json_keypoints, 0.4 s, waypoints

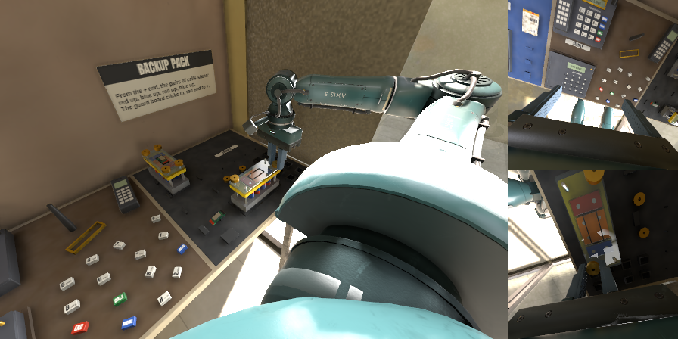R 303 -463 97, 0 0 -100, 98 -18 0, 23. L 467 104 283, 0 0 -100, 0 -100 0, 110. Base. Head -53 39. Camera 81 -68 439, 47 -62 -63, -80 -61 0
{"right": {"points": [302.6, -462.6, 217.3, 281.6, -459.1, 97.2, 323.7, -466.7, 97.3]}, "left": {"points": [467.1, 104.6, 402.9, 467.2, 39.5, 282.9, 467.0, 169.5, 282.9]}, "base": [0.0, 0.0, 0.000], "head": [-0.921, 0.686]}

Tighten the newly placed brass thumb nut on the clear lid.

{"right": {"points": [302.3, -462.9, 217.5, 284.2, -440.7, 97.4, 320.9, -485.3, 97.6]}, "left": {"points": [467.1, 104.7, 403.0, 467.2, 39.6, 283.1, 467.0, 169.6, 283.0]}, "base": [0.2, 0.0, 0.000]}
